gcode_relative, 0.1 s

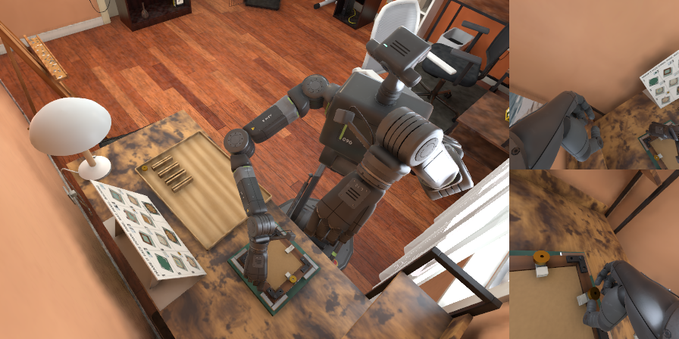R 559 -62 53, 0 0 -100, 85 52 0, 18, tips 17 24 106, 17 70 108, 7 44 73, -10 42 62, -21 39 57. L 581 34 621, 0 0 -100, -97 25 0, 6, tips 17 -32 106, 18 -62 108, 6 -43 74, -10 -41 66, -22 -39 59. Base. Camera 893 35 1145, -53 -27 -81, -56 82 8

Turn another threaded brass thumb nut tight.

T1 G91 G1 X0.5 Y0.1 Z0.4 A-0.1 B-0.3 C7.1 S17.5
T1 M100 (little) -0.1 -0.2 1.2
T2 G91 G1 X0.0 Y0.0 Z0.0 A0.0 B0.0 C0.0 S5.6
